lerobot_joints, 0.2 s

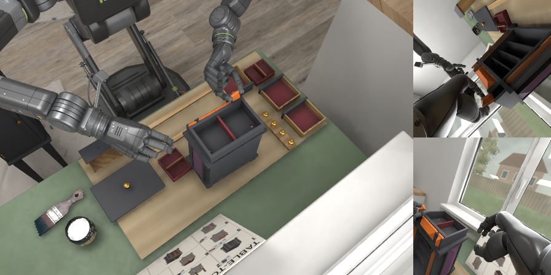R joints 111 57 -104 94 103 -18 14, 619 -190 1088, 35 50 -79, 79 29 53, 26, tips 15 26 124, 24 67 125, 6 67 125, -10 40 66, -22 39 60. L joints 114 39 -122 113 -22 -33 27, 594 48 1060, 100 -7 2, 6 98 19, 9, tips 15 -29 124, 15 -64 126, 7 -44 64, -9 -41 58, -20 -39 54. Torso joints 255. Base. Camera 967 -325 1887, -34 26 -90, 59 81 1
{"right_j1.pos": 111.0, "right_j2.pos": 57.5, "right_j3.pos": -104.0, "right_j4.pos": 94.4, "right_j5.pos": 103.1, "right_j6.pos": -17.9, "right_j7.pos": 13.5, "right_grip.pos": 27, "right_thumb_x.pos": 15.1, "right_thumb_y.pos": 26.0, "right_thumb_z.pos": 124.2, "right_index_x.pos": 23.7, "right_index_y.pos": 67.3, "right_index_z.pos": 125.2, "right_middle_x.pos": 6.4, "right_middle_y.pos": 67.2, "right_middle_z.pos": 125.1, "right_ring_x.pos": -9.9, "right_ring_y.pos": 40.0, "right_ring_z.pos": 66.4, "right_little_x.pos": -21.5, "right_little_y.pos": 39.0, "right_little_z.pos": 60.0, "left_j1.pos": 113.5, "left_j2.pos": 38.7, "left_j3.pos": -122.1, "left_j4.pos": 113.2, "left_j5.pos": -22.2, "left_j6.pos": -33.0, "left_j7.pos": 26.9, "left_grip.pos": 10, "left_thumb_x.pos": 14.5, "left_thumb_y.pos": -29.1, "left_thumb_z.pos": 124.4, "left_index_x.pos": 15.2, "left_index_y.pos": -63.5, "left_index_z.pos": 125.6, "left_middle_x.pos": 6.7, "left_middle_y.pos": -43.6, "left_middle_z.pos": 63.9, "left_ring_x.pos": -9.5, "left_ring_y.pos": -41.1, "left_ring_z.pos": 57.5, "left_little_x.pos": -20.3, "left_little_y.pos": -38.5, "left_little_z.pos": 53.8, "t1.pos": 255.0, "forward.pos": 0.0, "left.pos": 0.0, "turn_left.pos": 0.0}

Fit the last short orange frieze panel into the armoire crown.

{"right_j1.pos": 111.0, "right_j2.pos": 57.5, "right_j3.pos": -104.0, "right_j4.pos": 94.4, "right_j5.pos": 103.2, "right_j6.pos": -18.0, "right_j7.pos": 13.4, "right_grip.pos": 27, "right_thumb_x.pos": 15.2, "right_thumb_y.pos": 26.1, "right_thumb_z.pos": 124.2, "right_index_x.pos": 23.6, "right_index_y.pos": 67.1, "right_index_z.pos": 125.6, "right_middle_x.pos": 6.4, "right_middle_y.pos": 67.1, "right_middle_z.pos": 124.7, "right_ring_x.pos": -9.9, "right_ring_y.pos": 40.2, "right_ring_z.pos": 65.7, "right_little_x.pos": -20.8, "right_little_y.pos": 39.3, "right_little_z.pos": 59.5, "left_j1.pos": 106.2, "left_j2.pos": 41.7, "left_j3.pos": -116.4, "left_j4.pos": 112.9, "left_j5.pos": -30.1, "left_j6.pos": -33.6, "left_j7.pos": 33.4, "left_grip.pos": 0, "left_thumb_x.pos": 16.0, "left_thumb_y.pos": -37.8, "left_thumb_z.pos": 121.9, "left_index_x.pos": 16.4, "left_index_y.pos": -55.1, "left_index_z.pos": 123.5, "left_middle_x.pos": 6.6, "left_middle_y.pos": -43.6, "left_middle_z.pos": 64.6, "left_ring_x.pos": -9.6, "left_ring_y.pos": -41.2, "left_ring_z.pos": 57.3, "left_little_x.pos": -20.1, "left_little_y.pos": -38.2, "left_little_z.pos": 54.0, "t1.pos": 254.9, "forward.pos": 0.0, "left.pos": 0.0, "turn_left.pos": 0.0}
